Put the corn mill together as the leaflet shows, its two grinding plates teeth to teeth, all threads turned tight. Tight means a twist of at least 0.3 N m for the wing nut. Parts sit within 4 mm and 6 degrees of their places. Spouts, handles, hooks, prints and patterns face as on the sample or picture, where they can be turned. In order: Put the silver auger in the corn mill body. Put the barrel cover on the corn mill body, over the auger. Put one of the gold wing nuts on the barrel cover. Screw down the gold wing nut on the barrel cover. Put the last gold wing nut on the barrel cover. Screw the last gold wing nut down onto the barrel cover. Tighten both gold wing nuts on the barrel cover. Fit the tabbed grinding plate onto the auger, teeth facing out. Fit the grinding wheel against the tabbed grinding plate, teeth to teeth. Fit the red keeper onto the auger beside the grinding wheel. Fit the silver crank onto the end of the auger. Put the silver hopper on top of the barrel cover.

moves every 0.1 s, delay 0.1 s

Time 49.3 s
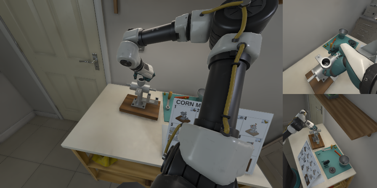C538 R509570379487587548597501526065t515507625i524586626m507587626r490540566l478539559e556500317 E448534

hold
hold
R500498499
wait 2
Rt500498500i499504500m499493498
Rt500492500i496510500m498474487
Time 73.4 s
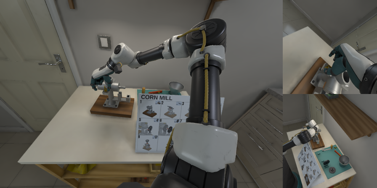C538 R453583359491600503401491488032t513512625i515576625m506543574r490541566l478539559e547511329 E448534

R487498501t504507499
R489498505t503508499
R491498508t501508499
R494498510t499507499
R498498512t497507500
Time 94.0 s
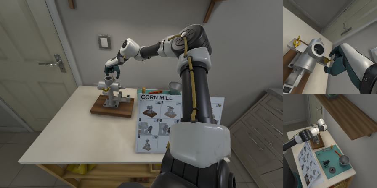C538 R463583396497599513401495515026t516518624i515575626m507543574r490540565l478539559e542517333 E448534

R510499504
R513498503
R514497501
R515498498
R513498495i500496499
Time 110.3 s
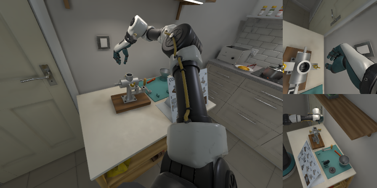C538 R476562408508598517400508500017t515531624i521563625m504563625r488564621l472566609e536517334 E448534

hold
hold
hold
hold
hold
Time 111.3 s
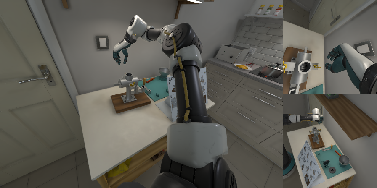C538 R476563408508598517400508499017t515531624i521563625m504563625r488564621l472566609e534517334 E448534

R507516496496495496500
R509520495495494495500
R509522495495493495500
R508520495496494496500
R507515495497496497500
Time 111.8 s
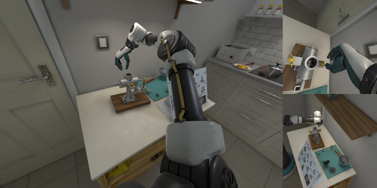C538 R480574406514599510402515488017t515531624i521563625m504563625r488564621l472566609e531523337 E448534

R505508495498497498500
R503503496
hold
hold
hold
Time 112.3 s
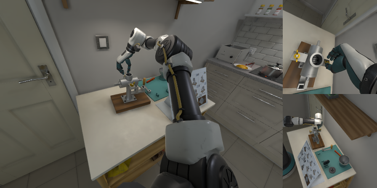C538 R481578405516598508403517484017t515531624i521563625m504563625r488564621l472566609e531524337 E448534

R500501498
R501503498500499499500
R501506498500498499500
R501507498
R501508497
R501509497
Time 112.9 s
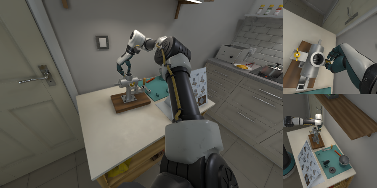C538 R482582405517598508403518482017t515531624i521563625m504563625r488564621l472566609e531526338 E448534

R501506498
R500504498
R500501498
hold
hold
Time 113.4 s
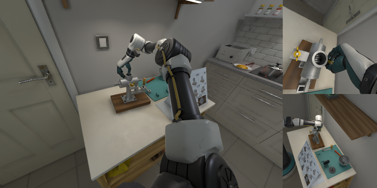C538 R482585405517598508403518482017t515531624i521563625m504563625r488564621l472566609e531527338 E448534

hold
Ri500499500m500499500r500499500l500499500
Rt500504500i500496500m500496500r500495500l500495500
Rl500495500
Rt500504500i500495500m500495500r500495500l500495500
Rt500504500i500495500m500501500r500495500l500495500
Ri500499500r500495500l500495500
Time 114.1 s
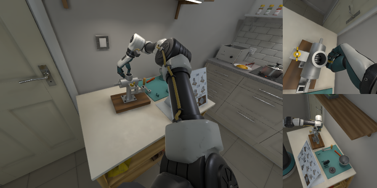C538 R482585405517598508403518482009t515535624i521559626m504560626r488558622l472559609e531526338 E448534

Rt500504500r500495500l500494500
Rt500504500i500501499r500495500
Rt500504500
Rt501507497i500494498m500497499r500500499l501502500
Rt501508497i500494499
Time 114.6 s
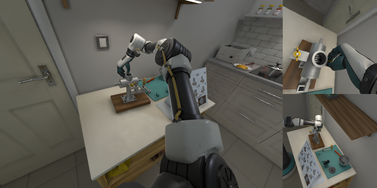C538 R482585405517598508403518482005t515539624i521557624m504561625r487554622l472554609e531527338 E448534

R500499498500504500500t501509497i500494499m500496499r500499499
R498498498500510500500t501509497i500496499
R498498498501515500500t501510497
R498498498501517500500t501513496i500497499m501496499l500499500
R497498499500517500500t502514495r501497499
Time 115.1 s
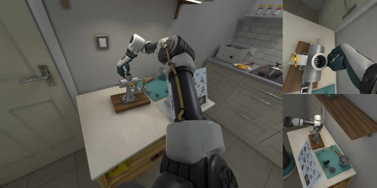C538 R481585405518598505402518504004t514538624i521553624m504561626r487556622l473555609e534524337 E448534

R497499499500516500500t503516494i499497499m500495498r501496498
R497499499500516500500t503517493
R497498499500517501500t503519493i500497499m500495498
R498498500501517500500t504520492
R498498500501517500500t504521492i500496499m500494498
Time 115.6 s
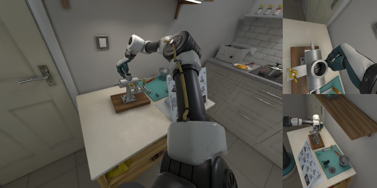C538 R480585406518598500406518530003t514538624i521552624m504561625r488556622l473555609e537521336 E448534

R497498500500517500500t504521491i499495498
R497498500500517500500t504523490
R498499500500516500500t505524490m500493497
R498498500500516500500t506525489i500495498
R498498501500517500500t506526488
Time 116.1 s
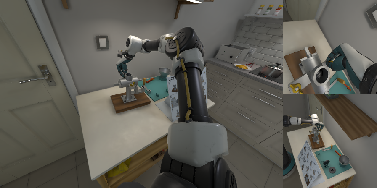C538 R479585406517598494419518557003t513538624i520551624m504561625r487556622l473555609e537518335 E448534

R498498501501517500500t506528488i500495498m501492497
R498498501501514500500t507529487i500494498
R499498500500510500500t507530486m500491496r501494498
R499499500500508500500t508531485i499494497
R499499500500507500500t508532484
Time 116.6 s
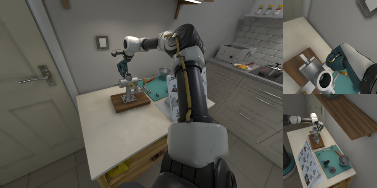C538 R478585407515598491434517573003t513538624i521550623m504561625r488557622l473555609e536517334 E448534

R499498500500506500500t508533483
R499498500500506500500t509534483i500494497m501490496r500493497
R499498500500505499500t509535482i500493497
Rt509536481m501489495
Rt510537480i499492496m500489495
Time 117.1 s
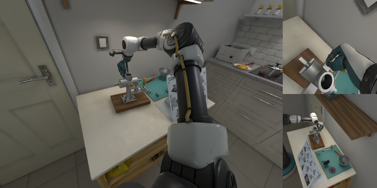C538 R478585407515598490439518578003t513538624i520550623m505561625r487557622l473555609e535516334 E448534

hold
hold
R500498499500497500500t505519493i500496499m500495498r501497499
R501498498500490500500t500499500i501500500m501500500r500501500
R501498498500486500500t500497500i501502500m501503500r500503500l500503500
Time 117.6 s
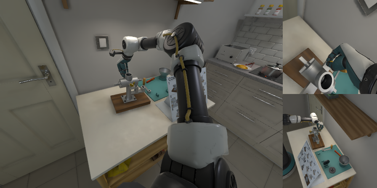C538 R478585407516598491432517571005t513537624i520551624m505561625r487557622l473555609e536516334 E448534

R502499497500484500500t500496500i500504500m500505500r500505500l500505500
R502498497500488500500t501493500i500508501m500506500r500507500l500508500
R501498497500494500500i500511502m499505501l500507500
Rt501496500i501508501m499504500r500502500l500506500
Rt501499500i501504501
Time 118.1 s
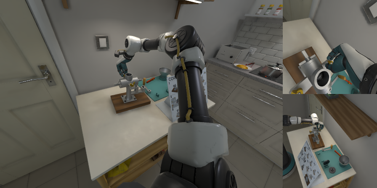C538 R478585406517598494423518561020t514529624i521562625m504566625r487564622l473565609e537518334 E448534

Rt501501500
R501496498m500502501
R501493498
R499488498500499500500m500499501
R498481497500497500500m500495500
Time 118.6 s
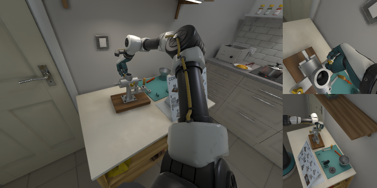C538 R478583406517598494422518561020t515530624i521563625m504568626r487564622l473566609e537517334 E448534

R495475495500493499500
R492471493501487499500
R490471489501481498500
R491474486501476497500
R493479482500472497500
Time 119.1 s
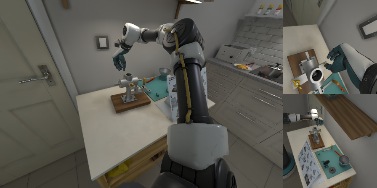C538 R474568402522598502407520532018t515530624i521563625m504563625r487564622l473566609e533513332 E448534

R496485479499472497500
R499490477498472497500
R501493477498471497500
R502495476498471497500
R503496475498471497500
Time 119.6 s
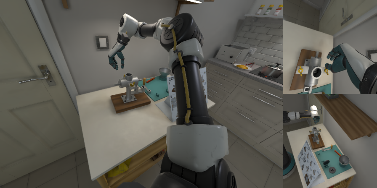C538 R474565392524597510404525485018t515530624i521563625m504563625r487564622l473566609e531511330 E448534

R503496477498473497500
R503497480499476498500
R502498484499481498500
R502498489499488499500
R501498494499494499500
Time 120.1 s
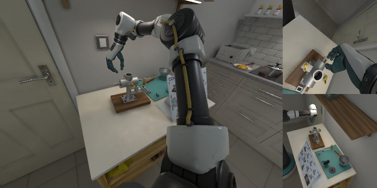C538 R475564384522596518419528448018t515530624i521563625m504563625r487564622l473566609e530509329 E448534

R501498496
hold
hold
hold
B499499502
B497495505
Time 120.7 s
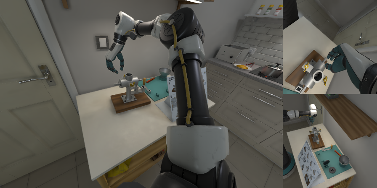C538 R475564383522596517420528447018t515530624i521563625m504563625r487564622l473566609e530509329 E448534

B493490510
B490486516
B487481522
B485477526
B482473530
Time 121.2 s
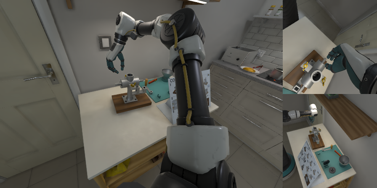C538 R475564383522596517420528447018t515530624i521563625m504563625r487564622l473566609e531509330 E448534

B480470533
B478467537
B477465540
B476463542
B475461543
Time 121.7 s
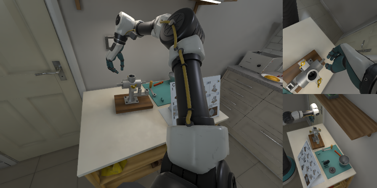C538 R475564383522596517420528447018t515530624i521563625m504563625r487564622l473566609e530509330 E448534

B475460543
B475461543
B476462542
B476463541
B478466539
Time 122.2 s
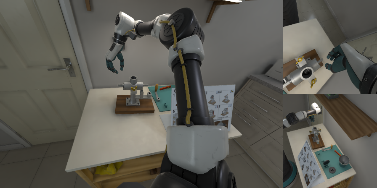C538 R475564383522596517420528447018t515530624i521563625m504563625r487564622l473566609e530509329 E448534

B479468536
B481471532
B483475528
B486479524
B488482520
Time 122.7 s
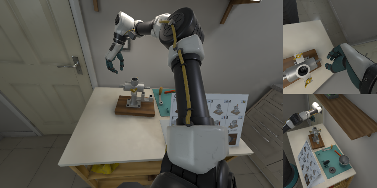C538 R474564383522596517420528447018t515530624i521563625m504563625r487564622l473566609e529509329 E448534

B491487515
B494492510
hold
hold
hold
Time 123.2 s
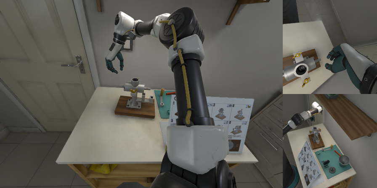C538 R474564383522596517420528447018t515530624i521563625m504563625r487564622l473566609e530509329 E448534

hold
hold
R502498499
hold
hold
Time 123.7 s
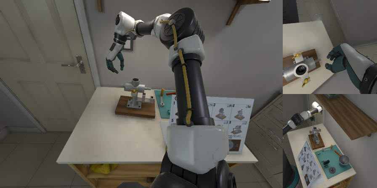C538 R475564383522596517420528447018t515530624i521563625m504563625r487564622l473566609e530509329 E448534

R502499496500497500500
R505499493500494500500
R509500489499489501500
R512501484498483501500
R515502481498478501500
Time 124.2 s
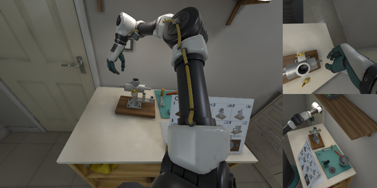C538 R479565378517596520432526431018t515530624i521563625m504563625r487564622l473566609e534508329 E448534

R517502479498476501500
R518502478498475501500
R519503479497474501500
R519504481497474501500
R519505482497475501500
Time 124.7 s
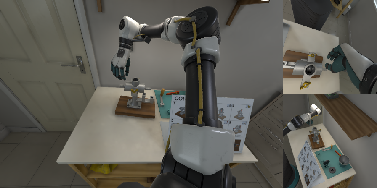C538 R487567369506598521467522408018t515530624i521563625m504563625r487564622l473566609e542508327 E448534

R519507485498475502500
R521509489498475502500
R522512494498476501500
R522514499498477501500
R519514503498481501500
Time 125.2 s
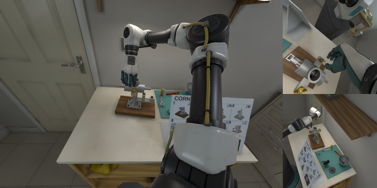C538 R498574365493598517511518402018t515530624i521563625m504563625r487564622l473566609e550511328 E448534

R515511504499486500500
R509506502500492500500
R504501500500497500500
R501499499500499500500
hold
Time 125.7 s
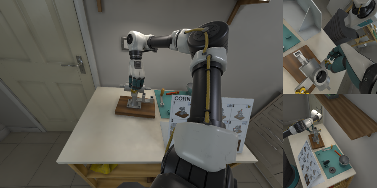C538 R502578367490598515525517405018t515530624i521563625m504563625r487564622l473566609e551514329 E448534

hold
R500501498
R500503498501499499500
R500506498
R500508498
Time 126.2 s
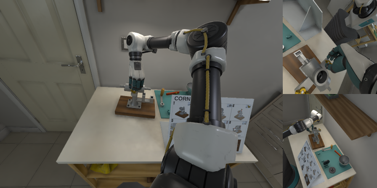C538 R502580367491598516526518405018t515530624i521563625m504563625r487564622l473566609e551514329 E448534

R500509498
R500508498
R500506498
R501504499
hold
